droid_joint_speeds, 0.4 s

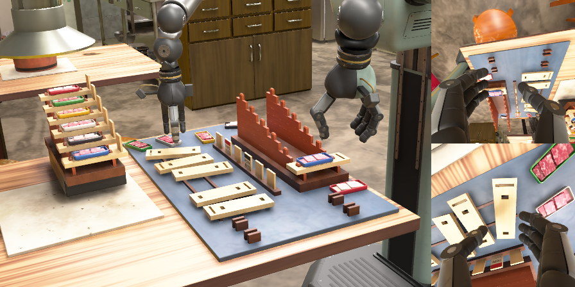R joints 96 23 -117 76 -67 12 -108, 610 -171 88, 0 1 -100, -30 -95 0, 55, tips 0 -37 145, 23 36 147, 0 36 147, -23 36 147. L joints 123 72 -120 106 -83 24 -70, 452 386 233, -6 -25 -97, 97 -23 0, 53, tips 0 36 144, 23 -34 146, 0 -34 146, -23 -34 146. Torso joints 691. Base. Camera 1080 1266 616, -36 -87 -35, -92 40 -5

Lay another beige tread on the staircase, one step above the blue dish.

[-0.05, 0.01, -0.01, -0.07, 0.04, -0.02, 0.02, 0.56, 0.000, 0.000, 0.000, 0.000, 0.000, 0.000, 0.000, 0.000, 0.000, 0.000, 0.000, 0.000, 0.00, 0.00, 0.00, 0.00, 0.00, 0.00, 0.00, 0.58, 0.000, 0.000, 0.000, 0.000, 0.000, 0.000, 0.000, 0.000, 0.000, 0.000, 0.000, 0.000, 0.000, 0.000, 0.000, 0.000]
